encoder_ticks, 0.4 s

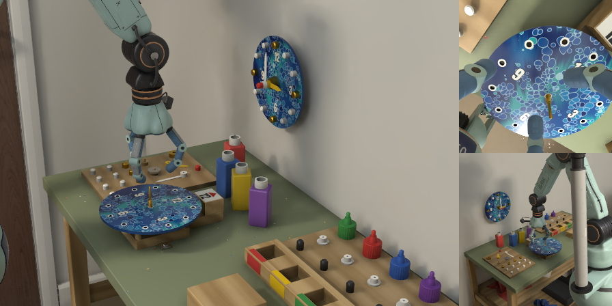R joints 1 17 125 0 30 77, 375 -10 115, 0 -1 -100, 20 -98 1, 70, tips 0 -51 146, 33 19 140, -35 20 143. Torso joints 278. Base. Camera -145 -1325 779, 43 81 -41, 88 -47 1
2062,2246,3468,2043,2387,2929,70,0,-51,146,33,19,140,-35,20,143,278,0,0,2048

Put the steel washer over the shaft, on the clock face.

1991,2267,3421,2032,2412,2908,46,0,-32,135,25,15,133,-25,15,133,278,0,0,2048
